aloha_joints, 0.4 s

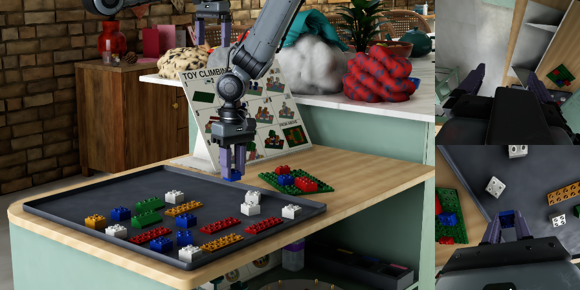R joints 37 50 -112 96 -23 -37 41, 186 -279 69, 0 0 -100, -98 20 0, 30. L joints 23 -6 -13 82 1 -106 13, 546 118 326, 0 0 -100, 0 -100 0, 94. Torso joints 683. Base. Camera -1076 -1389 540, 72 66 -24, 68 -74 0
[0.405, -0.097, -0.235, 1.426, 0.020, -1.841, 0.235, 1.00, 0.641, 0.879, -1.958, 1.681, -0.409, -0.639, 0.714, 0.32, 0.683, 0.000, 0.000, 0.000]

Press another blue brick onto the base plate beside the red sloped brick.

[0.405, -0.097, -0.235, 1.424, 0.020, -1.839, 0.235, 1.00, 0.715, 0.794, -1.822, 1.531, -0.616, -0.525, 0.888, 0.22, 0.684, 0.000, 0.000, 0.000]
